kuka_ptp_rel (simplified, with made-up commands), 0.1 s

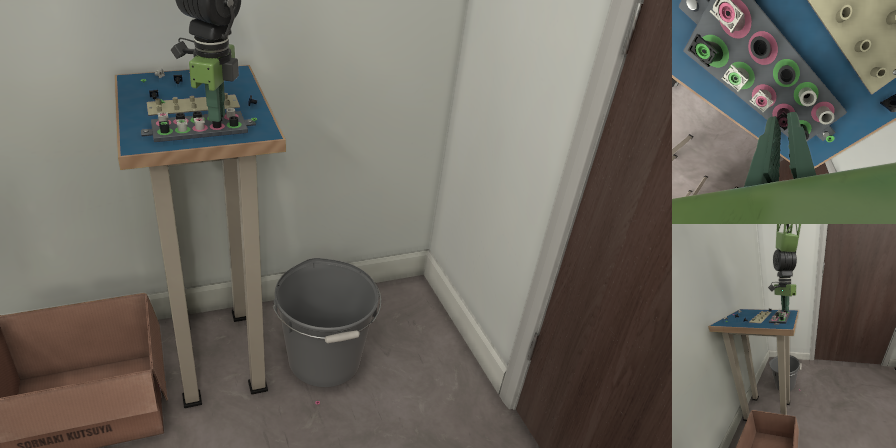R joints 8 61 101 1 19 -113, 866 -111 824, 0 0 -100, 97 25 0, 12. Torso joints 816. Camera -46 -848 1401, 73 37 -58, 47 -88 4

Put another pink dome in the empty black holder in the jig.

GRIP(9.0)
